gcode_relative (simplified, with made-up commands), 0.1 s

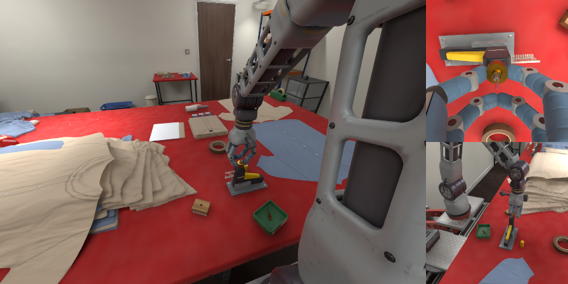R 718 -59 147, 0 0 -100, 3 100 0, 18, tips 18 -16 146, 18 17 146, -18 5 141, -18 -4 141. Base. Camera 321 165 527, 80 -23 -55, -28 -96 0

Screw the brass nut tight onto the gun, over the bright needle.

G91 G1 X-1.7 Y-2.9 Z0.8 A0.1 B0.1 C-10.9 S2.9
